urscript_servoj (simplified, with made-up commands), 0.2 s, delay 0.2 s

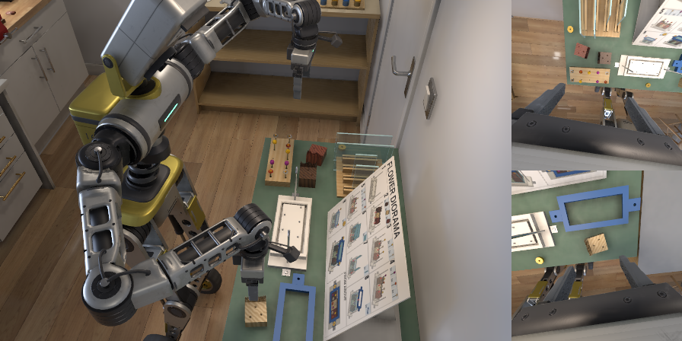R joints 77 60 -81 114 84 -91 39, 401 -249 181, -1 0 -100, 24 -97 0, 80. L joints 123 65 -100 110 -70 104 -134, 379 296 363, 0 0 -100, 0 -100 0, 110. Torso joints 468. Base. Camera 581 -750 1065, -23 67 -71, 96 30 -2
right: servoj([1.3512, 1.0404, -1.4178, 1.9811, 1.4593, -1.5843, 0.6869])
right: rq_move(70)
left: servoj([2.1422, 1.1335, -1.7466, 1.9167, -1.2221, 1.8081, -2.3374])
left: rq_move(0)
set_torso([0.468])
set_base([0.000, 0.000, 0.0000])

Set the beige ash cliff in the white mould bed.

right: servoj([1.2066, 1.0071, -1.5381, 1.9085, 1.2923, -1.3733, 0.6237])
left: servoj([2.1057, 1.1623, -1.7596, 1.9492, -1.2615, 1.7734, -2.3418])
